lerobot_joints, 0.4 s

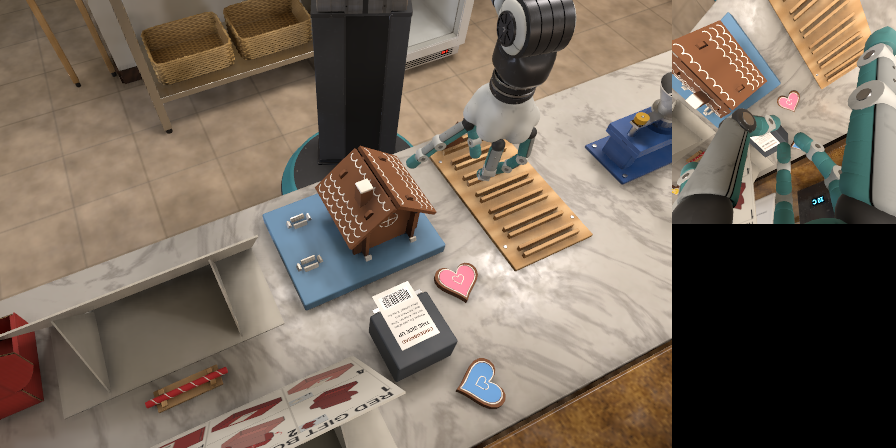R joints -14 52 57 0 72 -11, 735 170 307, -2 -1 -100, 91 42 -2, 26, tips 0 -21 147, 112 -36 130, 12 17 147, -12 17 147, -113 -36 129. Torso joints 858. Base. Camera 1265 -57 927, -55 -1 -83, 0 100 -2
{"j1.pos": -14.0, "j2.pos": 52.0, "j3.pos": 56.6, "j4.pos": -0.3, "j5.pos": 72.4, "j6.pos": -11.0, "grip.pos": 16, "thumb_x.pos": 0.0, "thumb_y.pos": -21.0, "thumb_z.pos": 146.5, "index_x.pos": 111.8, "index_y.pos": -36.3, "index_z.pos": 130.2, "middle_x.pos": 12.4, "middle_y.pos": 16.9, "middle_z.pos": 146.9, "ring_x.pos": -12.4, "ring_y.pos": 16.8, "ring_z.pos": 146.9, "little_x.pos": -112.8, "little_y.pos": -36.2, "little_z.pos": 128.9, "t1.pos": 857.9, "forward.pos": 0.0, "left.pos": 0.0, "turn_left.pos": 0.0}

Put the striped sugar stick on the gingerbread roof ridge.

{"j1.pos": -13.8, "j2.pos": 52.1, "j3.pos": 56.3, "j4.pos": -0.2, "j5.pos": 72.5, "j6.pos": -11.2, "grip.pos": 17, "thumb_x.pos": 0.0, "thumb_y.pos": -21.3, "thumb_z.pos": 146.2, "index_x.pos": 113.3, "index_y.pos": -36.8, "index_z.pos": 128.7, "middle_x.pos": 12.4, "middle_y.pos": 16.7, "middle_z.pos": 146.9, "ring_x.pos": -12.8, "ring_y.pos": 17.3, "ring_z.pos": 147.1, "little_x.pos": -112.9, "little_y.pos": -36.2, "little_z.pos": 128.8, "t1.pos": 857.9, "forward.pos": 23.7, "left.pos": -37.1, "turn_left.pos": 0.0}
